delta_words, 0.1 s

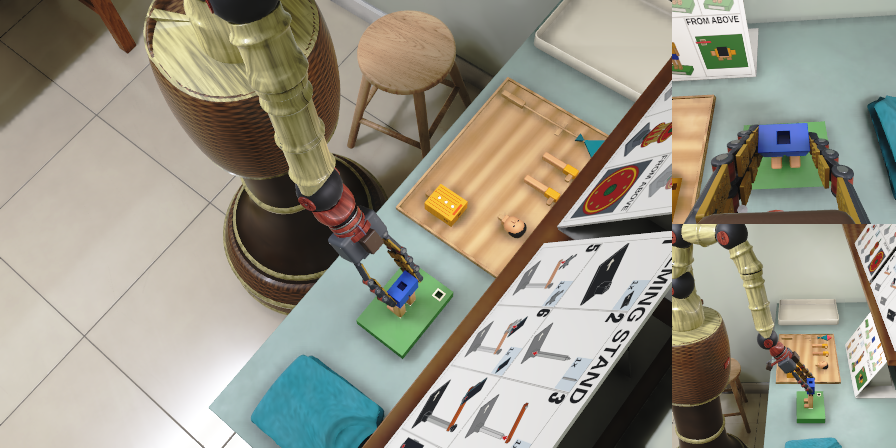R -48 1395 495, 44 82 -37, -65 1 -76, 56. Base. Camera 1541, -11 91 41, 99 12 0

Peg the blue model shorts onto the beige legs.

R left 1 down 5 tipaway 0 close 10 B500500500
